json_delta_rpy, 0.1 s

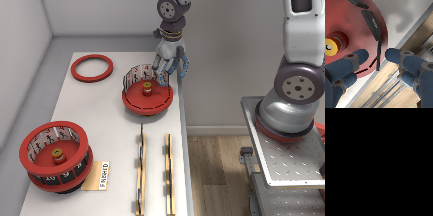R 633 -168 156, 4 4 -100, -81 -59 -6, 21, tips 18 -21 146, 18 16 146, -18 41 147, -18 -41 146. Base. Camera 677 619 807, -2 -70 -72, -100 3 0

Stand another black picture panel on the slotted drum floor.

{"arm": {"grip": 0.22, "index": {"index_x": 0.0, "index_y": 1.0, "index_z": 0.4}}}
